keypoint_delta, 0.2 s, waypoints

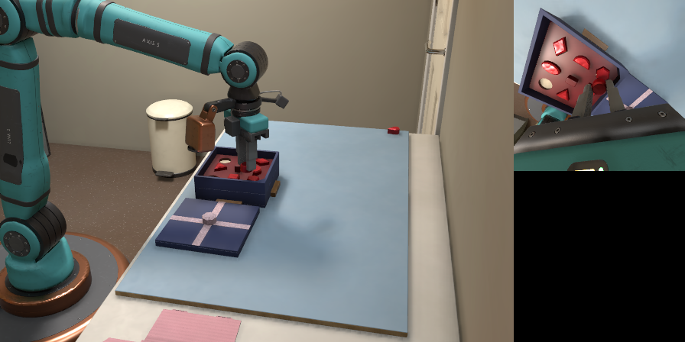R -31 589 1176, 0 100 -1, 56 0 -83, 26. Base. Camera 695, -1 46 89, 100 1 0

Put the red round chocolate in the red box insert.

R466501566504500496499500504 B500500500
